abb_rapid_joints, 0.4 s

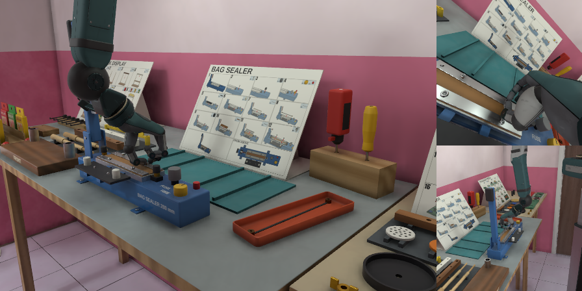R joints 55 82 109 -50 5, 325 -346 870, 7 -1 -100, 52 -85 4, 0, tips 17 37 106, 19 55 108, 7 44 75. Torso joints 934. Base. Camera -498 -459 1138, 96 -5 -26, -6 -100 -1
MoveAbsJ [54.9,82.1,108.6,-50.1,4.7], vmax, fine, tool0;
g_MoveTo 0.0;
Set_thumb [17.3,36.5,106.1];
Set_index [18.8,55.1,107.9];
Set_middle [6.7,44.4,74.8];
Set_torso [933.8];
Set_base [0.0,0.0,0.0];

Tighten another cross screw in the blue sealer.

MoveAbsJ [55.0,82.3,108.5,-50.2,4.6], vmax, fine, tool0;
g_MoveTo 3.6;
Set_thumb [15.6,33.5,105.5];
Set_index [21.2,59.5,107.8];
Set_middle [6.7,44.0,74.4];
